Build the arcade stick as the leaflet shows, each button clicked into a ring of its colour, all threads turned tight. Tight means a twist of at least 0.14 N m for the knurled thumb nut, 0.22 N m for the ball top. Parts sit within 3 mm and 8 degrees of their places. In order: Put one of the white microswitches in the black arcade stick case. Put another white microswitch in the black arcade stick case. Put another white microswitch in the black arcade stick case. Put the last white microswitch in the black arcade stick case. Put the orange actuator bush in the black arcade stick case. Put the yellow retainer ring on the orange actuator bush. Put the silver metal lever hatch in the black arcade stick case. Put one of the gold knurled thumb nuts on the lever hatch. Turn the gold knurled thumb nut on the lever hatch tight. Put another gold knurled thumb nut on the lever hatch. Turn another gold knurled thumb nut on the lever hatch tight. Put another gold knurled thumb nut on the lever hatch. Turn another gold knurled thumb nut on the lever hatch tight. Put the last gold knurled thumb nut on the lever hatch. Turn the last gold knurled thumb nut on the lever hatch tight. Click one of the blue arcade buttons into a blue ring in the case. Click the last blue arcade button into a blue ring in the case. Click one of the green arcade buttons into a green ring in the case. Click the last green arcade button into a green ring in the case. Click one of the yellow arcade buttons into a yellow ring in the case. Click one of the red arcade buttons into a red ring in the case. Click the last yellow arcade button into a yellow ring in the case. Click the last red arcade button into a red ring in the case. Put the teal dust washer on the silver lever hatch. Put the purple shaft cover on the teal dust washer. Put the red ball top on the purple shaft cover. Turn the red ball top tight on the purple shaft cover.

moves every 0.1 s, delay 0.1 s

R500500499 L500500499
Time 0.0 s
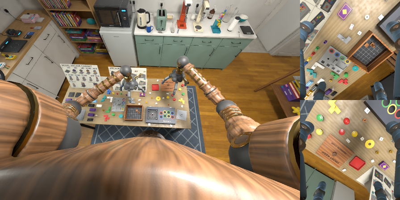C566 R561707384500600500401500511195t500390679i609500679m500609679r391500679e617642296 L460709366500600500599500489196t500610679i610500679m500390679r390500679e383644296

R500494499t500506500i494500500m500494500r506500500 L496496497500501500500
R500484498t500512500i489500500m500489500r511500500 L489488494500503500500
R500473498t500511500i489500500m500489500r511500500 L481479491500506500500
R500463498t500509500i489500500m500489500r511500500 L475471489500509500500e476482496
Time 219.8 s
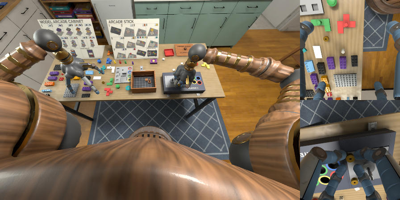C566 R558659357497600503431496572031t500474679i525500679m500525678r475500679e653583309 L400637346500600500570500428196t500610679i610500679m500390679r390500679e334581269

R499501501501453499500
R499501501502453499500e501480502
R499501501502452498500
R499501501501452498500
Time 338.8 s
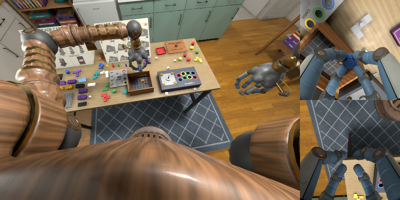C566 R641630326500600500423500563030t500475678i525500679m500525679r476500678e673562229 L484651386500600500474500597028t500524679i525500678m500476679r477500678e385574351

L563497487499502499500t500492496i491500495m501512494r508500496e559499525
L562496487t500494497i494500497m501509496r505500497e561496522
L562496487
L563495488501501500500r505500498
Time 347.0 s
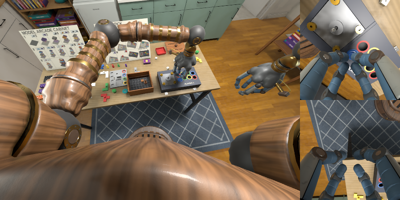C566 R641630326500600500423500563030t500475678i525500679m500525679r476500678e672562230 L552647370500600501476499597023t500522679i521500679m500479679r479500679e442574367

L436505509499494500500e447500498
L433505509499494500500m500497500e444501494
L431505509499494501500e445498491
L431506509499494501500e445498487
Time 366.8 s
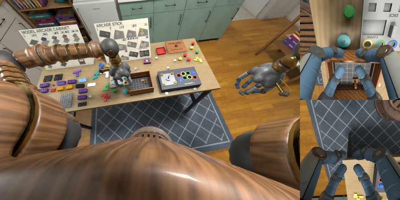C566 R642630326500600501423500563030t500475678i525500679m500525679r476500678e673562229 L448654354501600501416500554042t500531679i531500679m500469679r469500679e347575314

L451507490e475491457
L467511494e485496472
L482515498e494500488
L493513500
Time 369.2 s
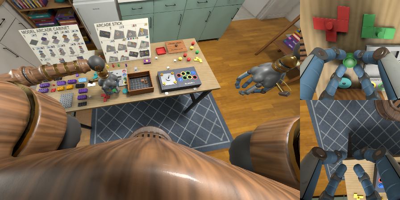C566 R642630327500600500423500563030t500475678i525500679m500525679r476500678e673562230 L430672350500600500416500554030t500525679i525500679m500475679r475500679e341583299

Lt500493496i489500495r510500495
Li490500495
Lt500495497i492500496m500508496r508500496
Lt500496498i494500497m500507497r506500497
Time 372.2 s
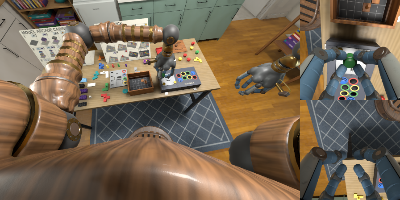C566 R641630326500600500423500563030t500475678i525500679m500525679r476500678e672562229 L529645367499600499412499548029t500524678i524500678m500476678r476500678e420575364

L566500514501499499500e573495504
L564500514501499499500e571496499
L556500512501498499500e563496495
L547503510e554496493
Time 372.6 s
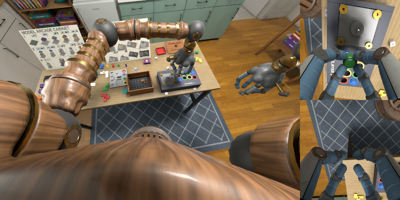C566 R641630326500600500423500563030t500475678i525500679m500525679r476500678e672562229 L558644371499600499411500546029t500524678i524500678m500476678r476500678e449574366

L534514509
L523525508
L510529506
L501527504
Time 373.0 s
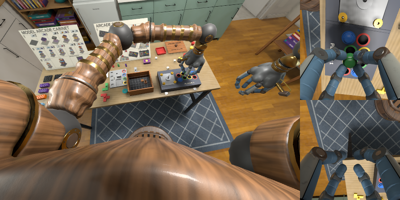C566 R641630326500600500423500563030t500475678i525500679m500525679r476500678e672562230 L572652374499600499411500545029t500524678i524500678m500476678r476500678e467577363

L497516503
hold
hold
L499502502
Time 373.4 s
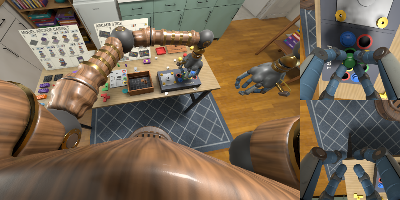C566 R641630326500600500423500563030t500475678i525500679m500525679r476500678e672562229 L572656374500600500411500545029t500524678i524500678m500476678r476500678e467580363

L499503502t500493496i491501495
L498507501
L497511501e507500498
L498513501
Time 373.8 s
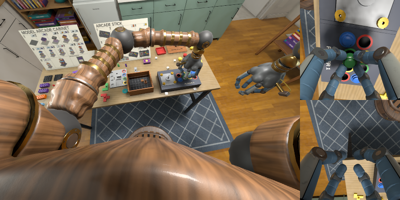C566 R641630326500600500423500563030t500475678i525500679m500525679r476500678e672562229 L572658374500600500411500545028t500524678i524501678m500476678r476500678e466581363

L499513501
L499510501
hold
hold
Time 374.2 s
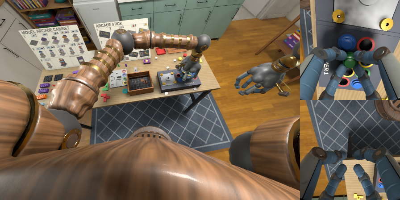C566 R641630326500600500423500563030t500475678i525500679m500525679r476500678e672562229 L571662374500600500411500545028t500524678i524501677m500476678r476500678e467582362

hold
Lt500496498i495500498m500505498r505500498
L499501501t500500499i499500500m500501500r501500500
Lt500501500i501500500m500499500r499500500
Lt500502500i502500500m500498500r498500500
Lt500502500i502500499m500498499r498500499
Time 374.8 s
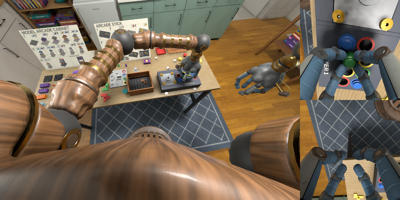C566 R641630326500600500423500563030t500475678i525500679m500525679r476500678e672562229 L571662374500600500411500545031t500525678i526501678m500475679r475500679e466582362

Lt500503500i503500500m500497500r497500500
Lt500502500i502500500m500498500
Lt500502501i502500501m500497501r497500501
Lt500502501i502500501r497500501
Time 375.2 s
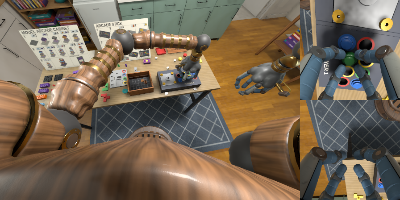C566 R641630326500600500423500563030t500475678i525500679m500525679r476500678e672562229 L571662374500600500411500545037t500528678i528501678m500472678r472500678e466582362

Lm500498501
L499501501m500498500
Lt500501500
L499498501
L499494501
L499491501t500494500i495499500m500506500r506500500
L499492501t500488500i489499500m500512500r512500500
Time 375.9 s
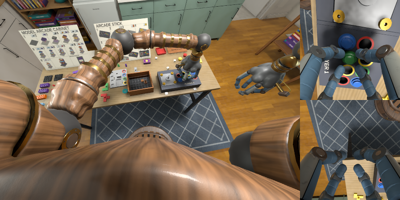C566 R641630326500600500423500563030t500475678i525500679m500525679r476500678e672562229 L572659374500600500411500545042t500530679i530501679m500469679r470500679e466581363

L500495501t500488500i488500500m500512500r513500500
L500498501t500488500i488500500m500513500r513500500
Lt500498499i497500498m500504498r504500498
L499501501t500495497i492500496m500509496r509500495
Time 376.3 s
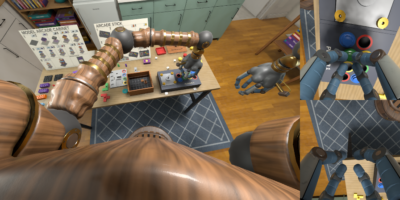C566 R641630326500600500423500563030t500475678i525500679m500525679r476500678e672562229 L572657374500600500411500545017t500518679i519500679m500481679r482500680e466580363

Lt500497500i496500500m500504500r503500500
Lt500497499i497500499m500503499r504500499
L499501501t500496499i495500498m500505498r506500498
Lt500499501i500500501m500501501r500500501
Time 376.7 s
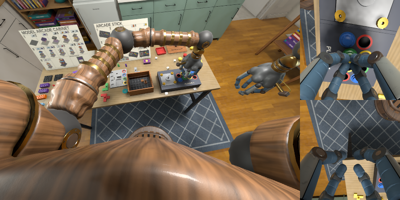C566 R641630326500600500423500563030t500475678i525500679m500525679r476500678e672562229 L572657374500600500411500545006t500513678i513500677m500488677r489500677e466580363

Lt500500501i500500501m500501500r501500500
L499504501t500499499i498500499m500503498r503500498
L499508501t500499500i501500500m500501500r501500500
L499512501t500496498i496500498m500504498r504500498
L499512501t500497499i497500499
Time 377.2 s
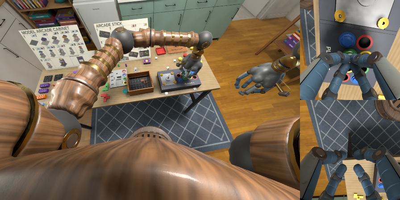C566 R641630326500600500423500563030t500475678i525500679m500525679r476500678e672562229 L572658374500600500411500545006t500513678i513500678m500488678r488500678e466581363

L499512501t500499500i500500501m499500500r499500500e508499498
L498515501500500500500t500499500i500499500m499501500r501499500e508500498
L498516501t500496498i496499498m499505498r505499498e508504497
L498516501t500492495i491499495m499509495r510499495e508507496
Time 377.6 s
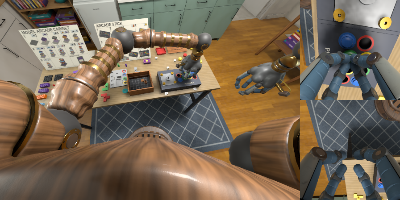C566 R641630327500600501423500563030t500475678i525500679m500525679r476500678e672562230 L572660375501600501411500545005t500513679i512501677m501489678r489501678e467581363

L498513501m499510494r511499494e508504497
L498507501m499510495
L498500500
L498495500
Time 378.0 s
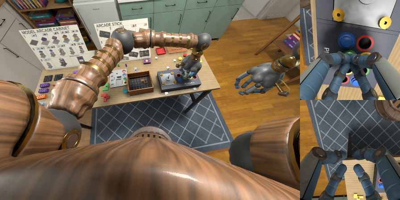C566 R641630327500600500423500563030t500475678i525500679m500525679r476500678e672562230 L572660375501600500411500545003t500512678i511501677m501490677r490500677e467581363

L498493500
L498495500
hold
hold
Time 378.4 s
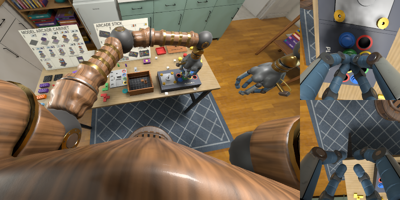C566 R641630326500600500423500563030t500475678i525500679m500525679r476500678e672562229 L572657374500600500411500545003t500512678i511501677m500490678r490500677e466580363

hold
L499490501
L497478501
L487472500t500498499i499499500m500502499r502500499e495481504
L474474498t500499499i499500500m500501499
